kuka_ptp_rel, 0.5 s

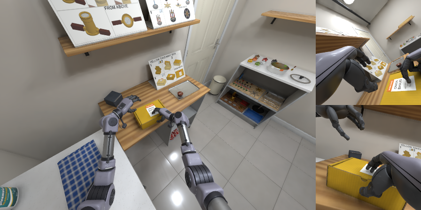R joints 41 -9 52 56 -52 -44, 692 17 79, 13 63 -77, 76 44 48, 55, tips 15 12 124, 24 82 125, 5 82 125, -11 40 66, -27 37 60. L joints 27 2 91 52 -46 -42, 704 146 211, 62 -41 -67, -56 37 -74, 59, tips 15 -10 125, 24 -83 125, 5 -84 125, -14 -84 122, -36 -84 110. Torso joints 652. Base. Head 0 50. Camera 237 0 766, 64 0 -77, 0 -100 0

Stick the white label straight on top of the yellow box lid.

R: PTP_REL {A1 -0.58, A2 -0.28, A3 2.20, A4 -1.51, A5 -0.95, A6 1.94}
R: GRIP(55.0)
L: PTP_REL {A1 -0.42, A2 0.80, A3 0.95, A4 0.35, A5 -0.32, A6 0.62}
L: GRIP(61.0)
L: SET_index({index_x 0.3, index_y -1.9, index_z 0.0})
L: SET_ring({ring_x -0.3, ring_y -1.8, ring_z 0.0})
L: SET_little({little_x 0.4, little_y -1.1, little_z 0.0})
